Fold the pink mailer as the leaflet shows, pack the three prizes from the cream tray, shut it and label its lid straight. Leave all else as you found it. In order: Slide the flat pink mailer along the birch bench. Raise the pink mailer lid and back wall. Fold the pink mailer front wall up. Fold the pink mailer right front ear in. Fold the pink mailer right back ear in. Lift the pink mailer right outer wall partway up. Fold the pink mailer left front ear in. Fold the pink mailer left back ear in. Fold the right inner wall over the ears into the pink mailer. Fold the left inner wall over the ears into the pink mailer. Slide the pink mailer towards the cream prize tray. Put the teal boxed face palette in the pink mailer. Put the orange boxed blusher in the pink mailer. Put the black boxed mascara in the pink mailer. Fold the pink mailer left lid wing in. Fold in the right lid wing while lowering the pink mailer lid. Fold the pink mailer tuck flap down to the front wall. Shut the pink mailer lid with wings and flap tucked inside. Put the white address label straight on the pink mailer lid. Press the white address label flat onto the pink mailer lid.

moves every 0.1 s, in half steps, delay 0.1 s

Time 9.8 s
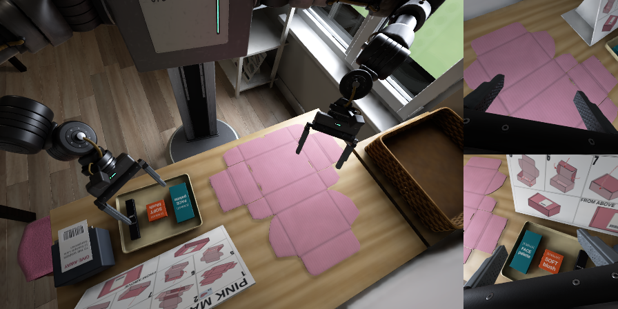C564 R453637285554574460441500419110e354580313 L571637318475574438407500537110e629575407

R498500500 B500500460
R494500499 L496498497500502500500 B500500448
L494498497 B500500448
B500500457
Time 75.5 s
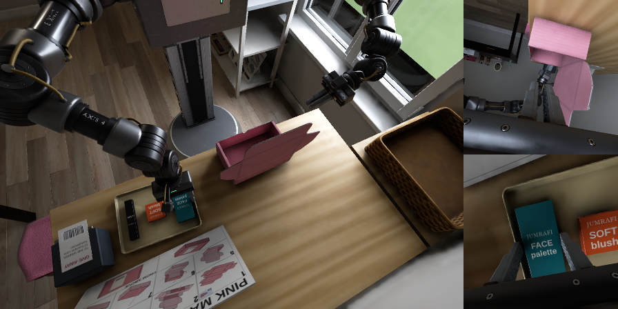C564 R468675294511597478406503465060e411573318 L573639370416538461543501410010e625590462

R492512499499500506497
hold
hold
hold
R494486499
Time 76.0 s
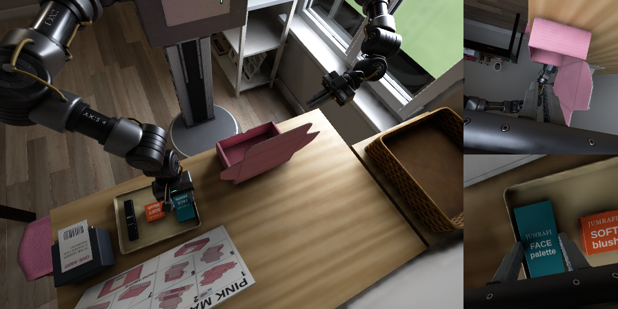C564 R468675294511597477406502465056e411573318 L573639370416538461543501410010e625590462

R497460504
R517442523500498502500
R533440549500494502500
R549446570500492502497
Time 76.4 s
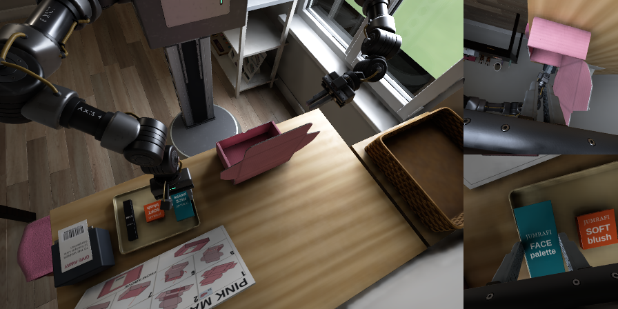C564 R469669296509597478406501465056e411568318 L573639370416538461543501410010e625590461

R556454577500492502496e550462505
R557462579500492500508e559464509
R560464575500492500500
R569472571502494500500
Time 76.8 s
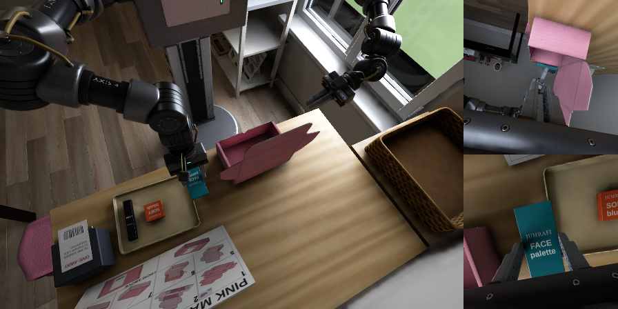C564 R480659311510597477409500460055e421560319 L573639370416538461543501410010e625590462

R582480564502496500500
R589492555
R594498550
R596500546
